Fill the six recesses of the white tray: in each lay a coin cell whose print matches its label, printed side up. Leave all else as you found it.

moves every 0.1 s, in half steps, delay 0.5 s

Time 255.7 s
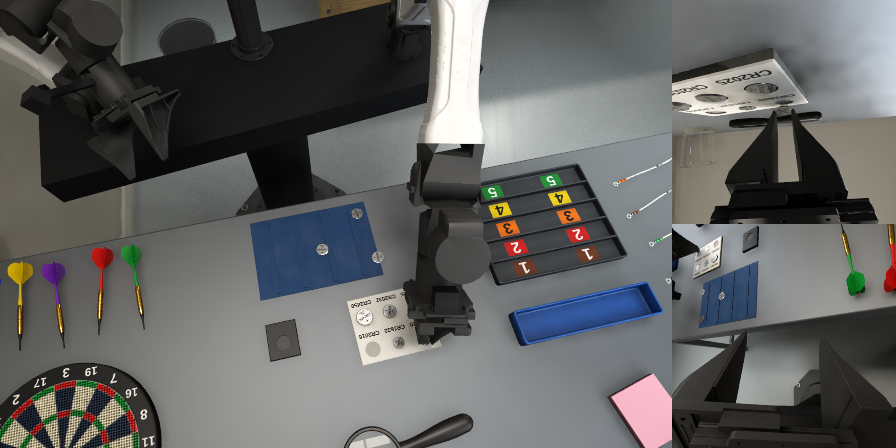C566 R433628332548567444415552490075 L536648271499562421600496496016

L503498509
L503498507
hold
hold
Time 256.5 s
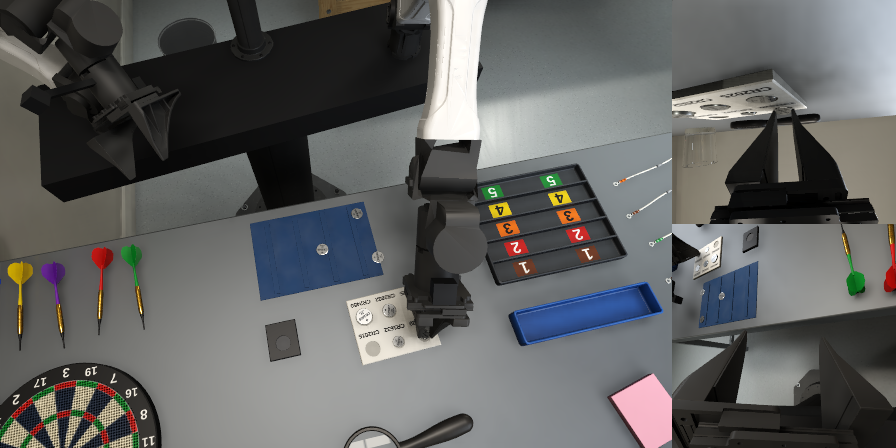C566 R433628332548567444415552490075 L536649273499561421600496496016

L500500500
hold
hold
hold
L500500500500500500507
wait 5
L491480503503508496500
L482460509507520493500
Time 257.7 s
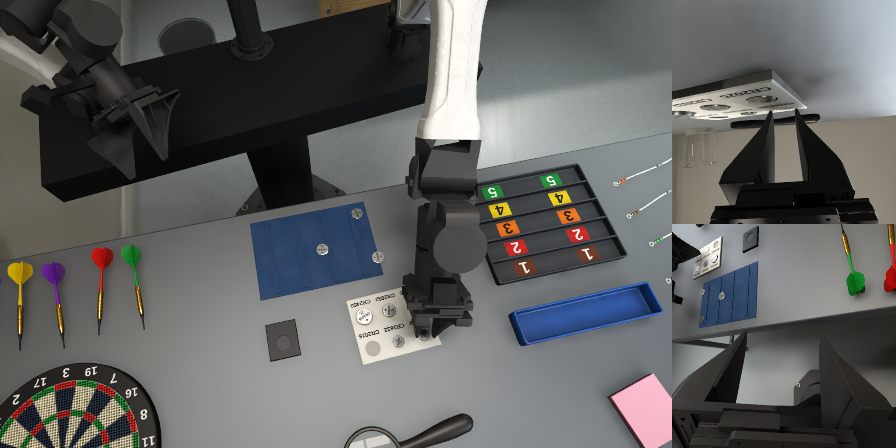C566 R433628332548567444415552490075 L536649273499561421600496496023

L466448527514534488500
L445446542519544485506
L431452556521550483500
L426462562523552483500
L425476565522554485500
L423486565521554485500
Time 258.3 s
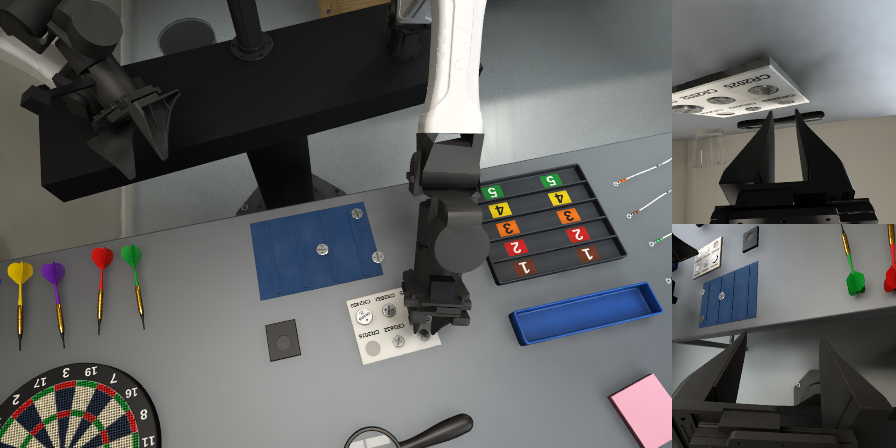C566 R433628332548567444415552490075 L533645275493565425599493485023

L423498567520554487500
L423506565520554489500
L428508562519552493500
L431510554517548495500
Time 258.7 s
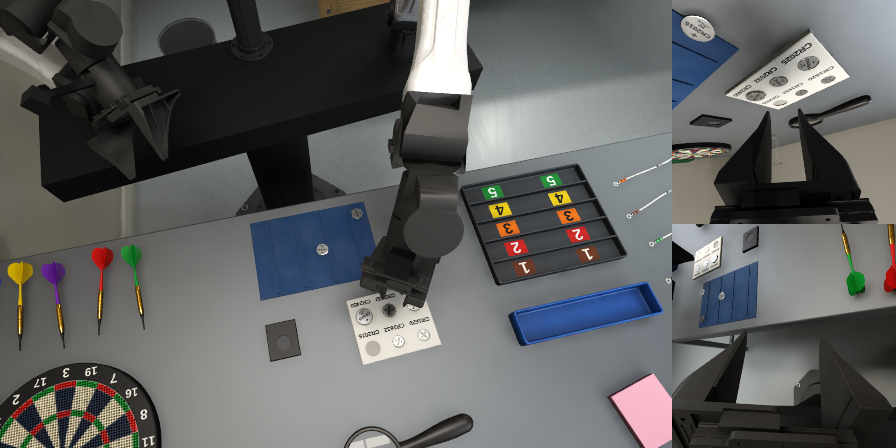C566 R433628332548567444415552490075 L520639287478578441587487452029

L436518547514544498500
L443524542514538502500
L463528531512528500500
L481526517507518497500
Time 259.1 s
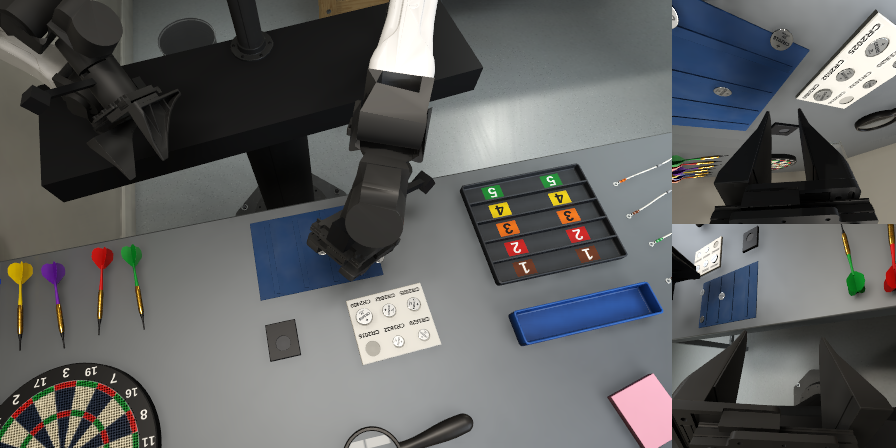C566 R433628332548567444415552489075 L506641300467586462564490423029

L493518505503512494500
L498510502
L498508500
L498506500500502498500
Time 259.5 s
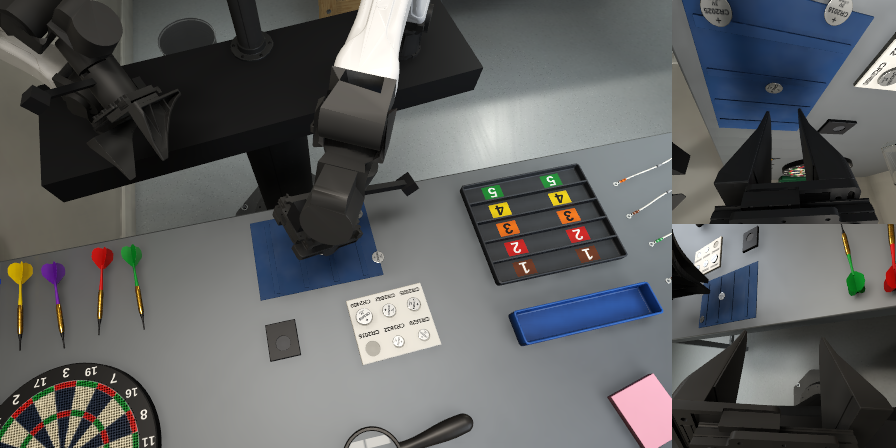C566 R433628332548567444415552490075 L496644308460589478543497410029

hold
hold
L502516502
L503528505502500498500
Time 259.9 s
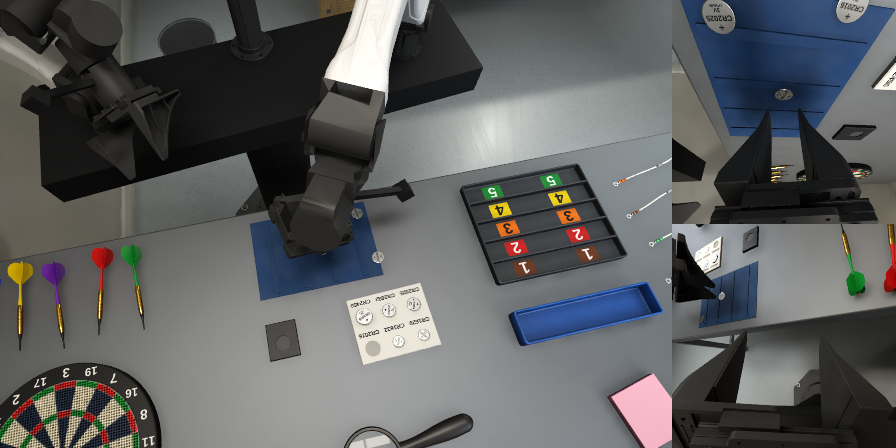C566 R433628332548567444415552489075 L495646308461590481538497408029

L501536506
L499532504
L500526502
L502520502
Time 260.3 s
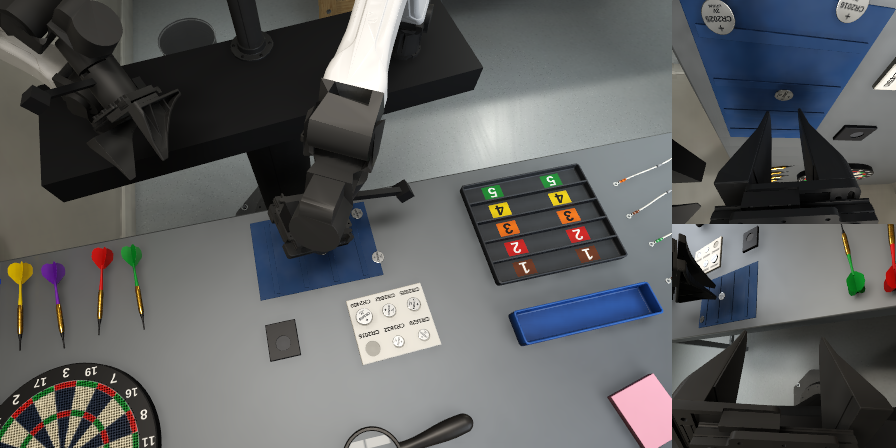C566 R433628332548567444415552489075 L496647308461590481538497408029

L500514502
hold
hold
L500514502500500498497
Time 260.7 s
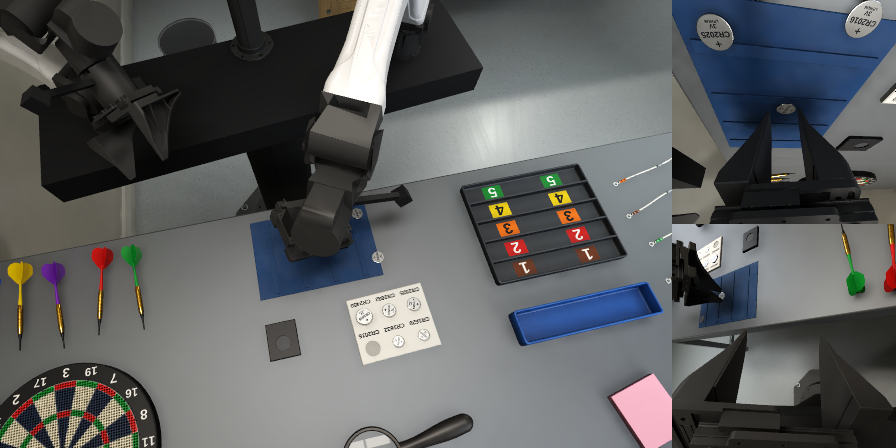C566 R433628332548567444415552489075 L496652308462590482538497408029

hold
L504516503502500498497
hold
L500514502500502498497
L500514502
L504516503502500498497
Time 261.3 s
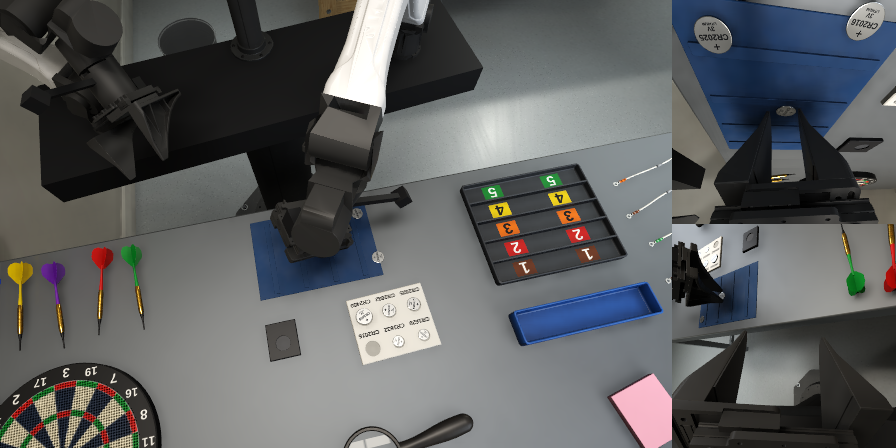C566 R433628332548567444415552490075 L495651308462590481538497408026

hold
hold
hold
L503488490496492499500
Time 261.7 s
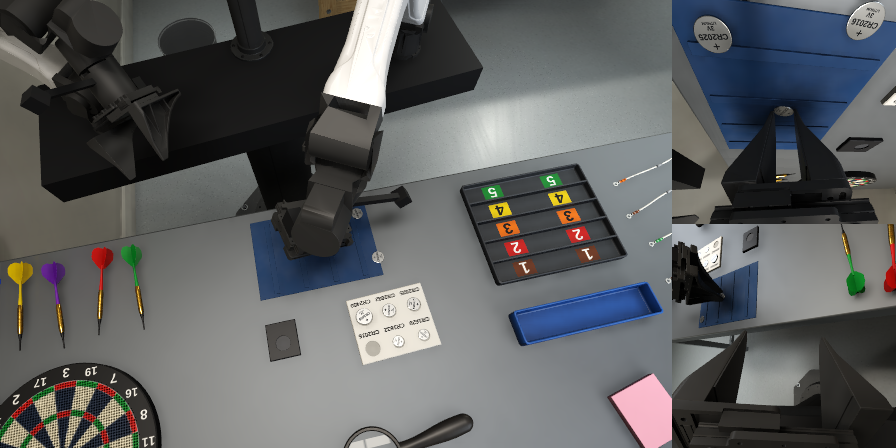C566 R433628332548567444415552489075 L495651308461590481538497408020

L506464475490480502500
L512454451485468504500
L521454426481458505500
L529456405476450509500
L534464398476448512500
L535478400478448515500
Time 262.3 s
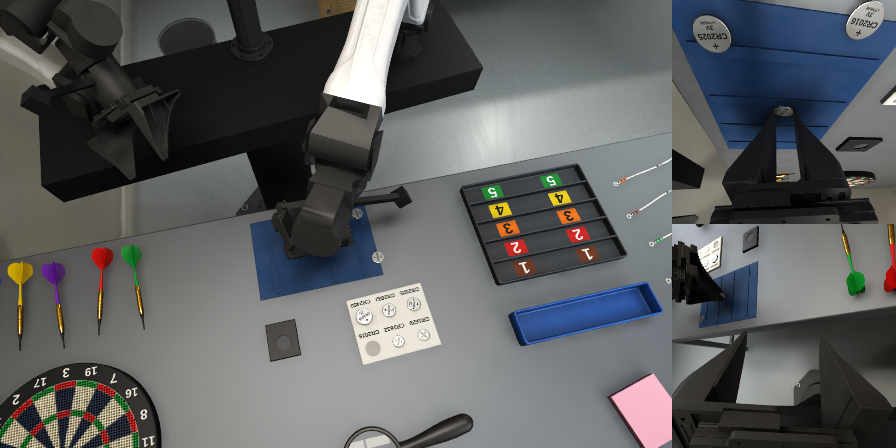C566 R433628332548567444415552489075 L496650307462590479541496409019

L537490402479448515500
L539498407479448517500
L538502411477452517500
L538504421479458517500
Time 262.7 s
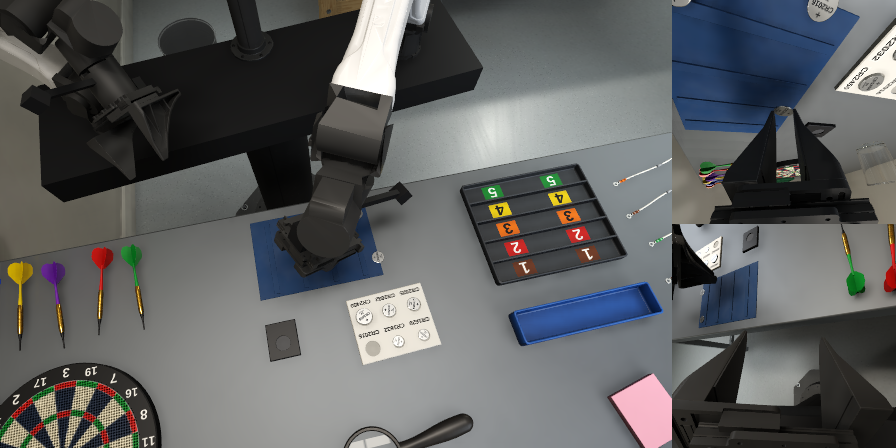C566 R433628332548567444415552489075 L500643294467585458565488425019

L539508431479462517500
L543512454482466513500
L547516473485470508500
L533524495491480507500
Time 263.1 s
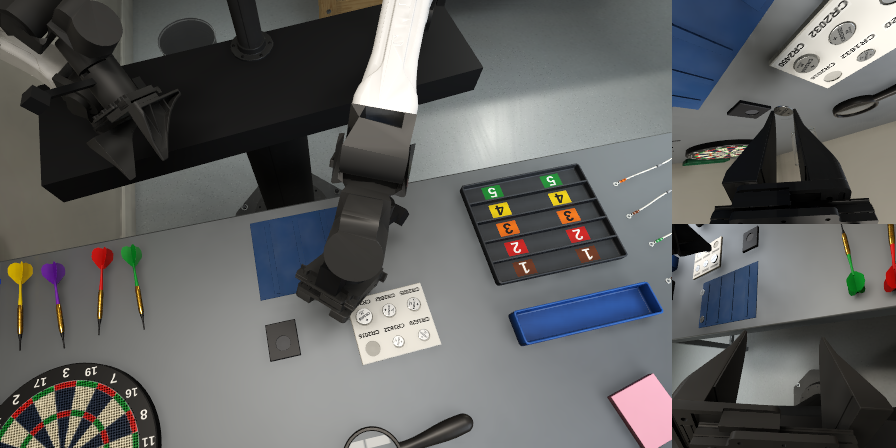C566 R433628332548567444415552489075 L507640276476574438587488453019

L513522510495488509500
L502510512495494509500
L503496507
L500488500495500503500
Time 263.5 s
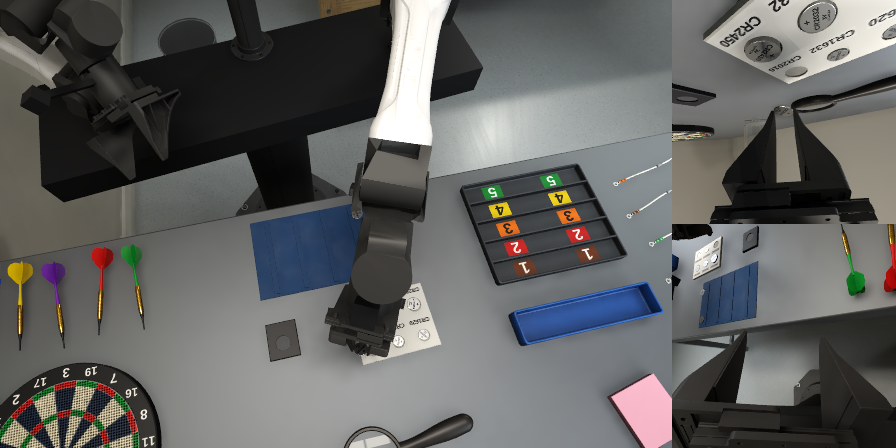C566 R433628332548567444415552490075 L514642265486563424597492476019

hold
hold
hold
L498496502
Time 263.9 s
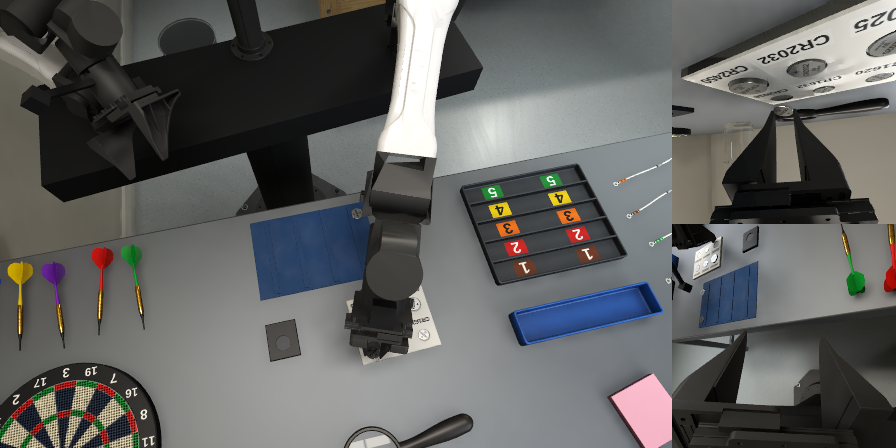C566 R433628332548567444415552489075 L516647266489561422599496483019

L497502506
L501504506
L501500504495500503500
L501496504
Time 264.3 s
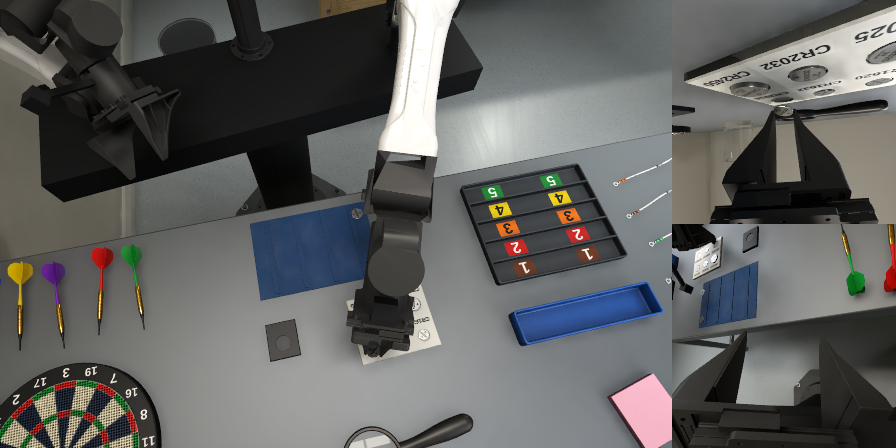C566 R433628332548567444415552489075 L517647266489561421599497483019

L497498508
L499498508
L503498509
hold
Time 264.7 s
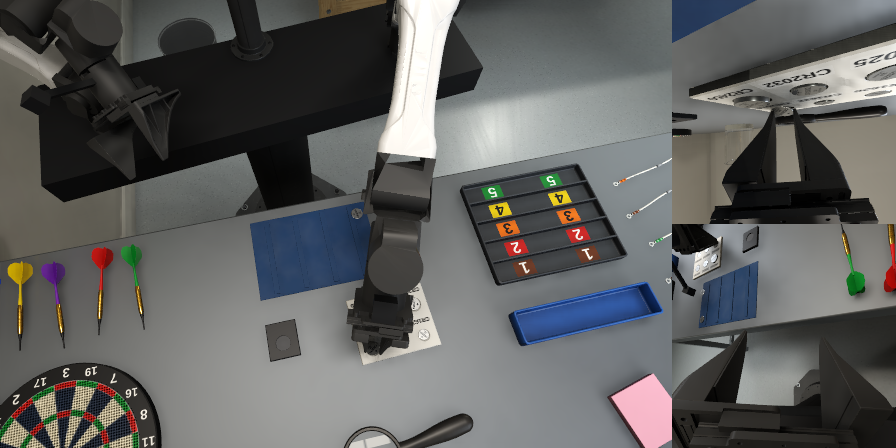C566 R433628332548567444415552489075 L517649268488559420599497483019

hold
hold
L500500500500500500500
hold
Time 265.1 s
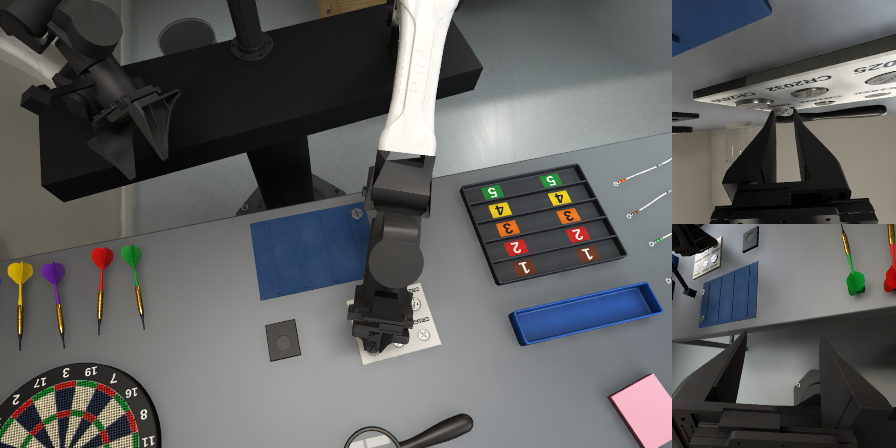C566 R433628332548567444415552489075 L517649269488559420599497483019

hold
hold
L500500500
hold
hold
hold
L500500500500500500507
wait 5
L503476507
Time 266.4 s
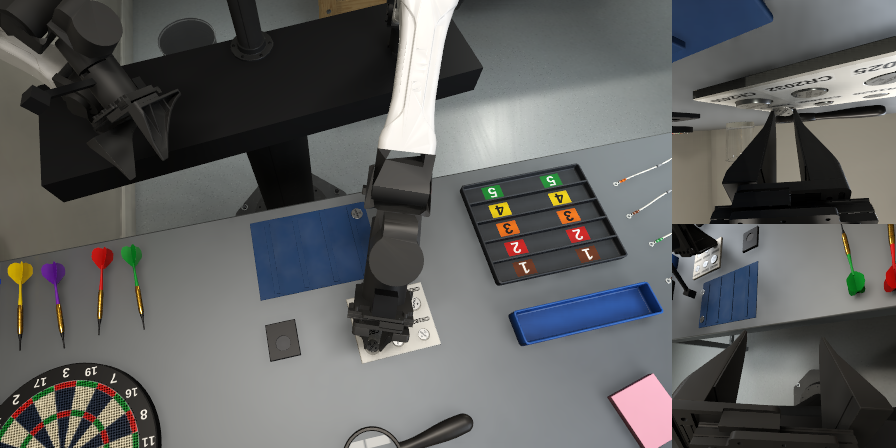C566 R433628332548567444415552489075 L516649269488559420599497483026

L508454515502498500500
L515438545506496499500
L527438575508496499540
L534440596510496498540
L537444605510494498540
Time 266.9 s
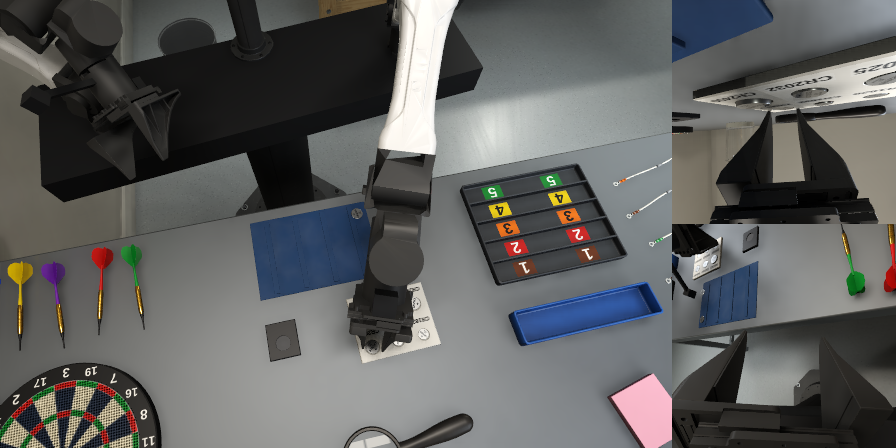C566 R433628332548567444415552489075 L517647269488559420599497483026

L538452607510494498525
L539462605511494496500
L529472591510496498500
L515478573508498499500
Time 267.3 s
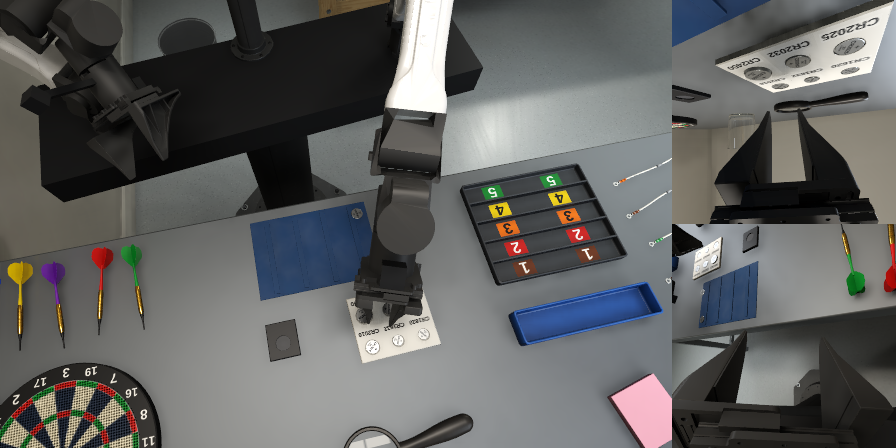C566 R433628332548567444415552490075 L521637281490563423599497485050

L506486552506500501500
L503490533
L502496516502500502500
hold
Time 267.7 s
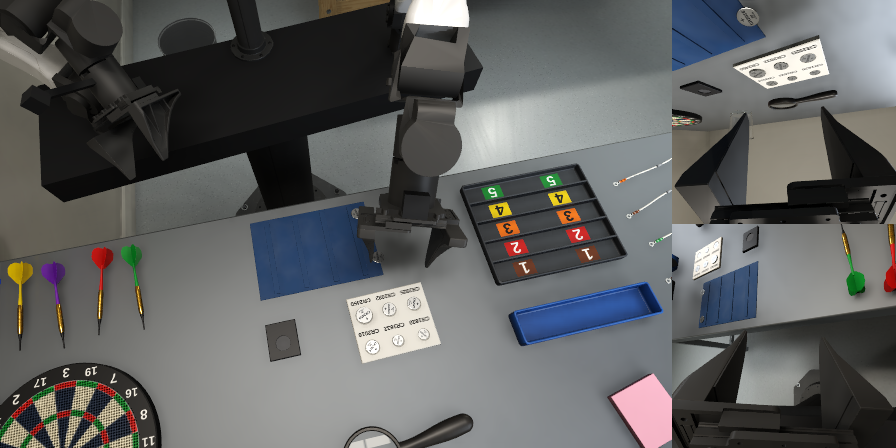C566 R433628332548567444415552489075 L527629299494568427599496488075

hold
hold
hold
L501498504
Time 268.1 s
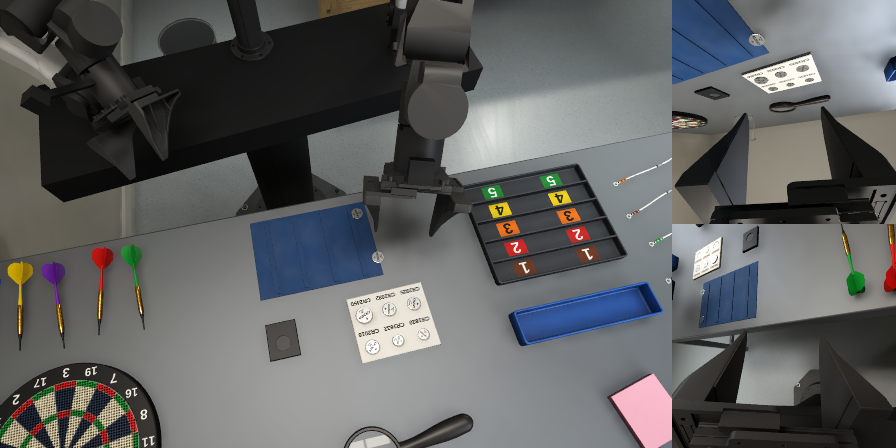C566 R433628332548567444415552490075 L528627306493569428599497488075

hold
hold
hold
hold
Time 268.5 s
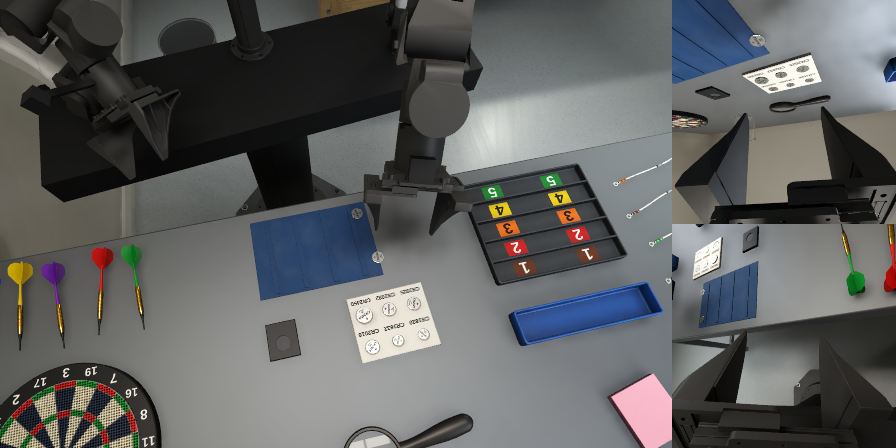C566 R433628332548567444415552490075 L528627306493569428599497488075

hold
hold
hold
hold
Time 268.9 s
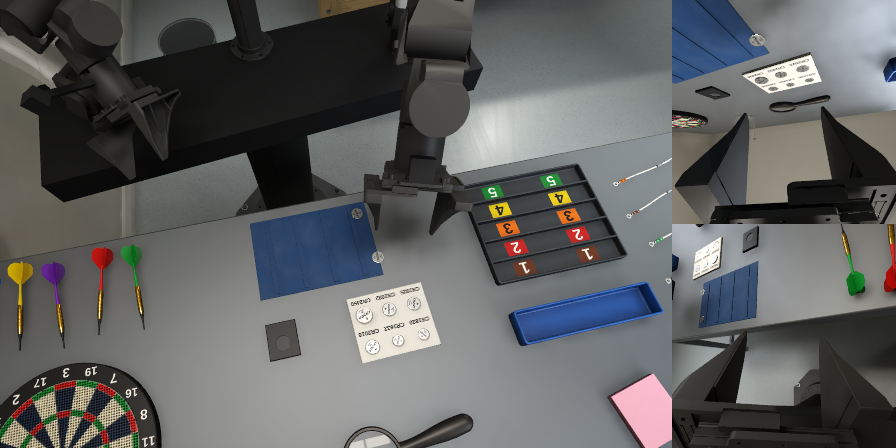C566 R433628332548567444415552490075 L528627306493569428599497488075

done
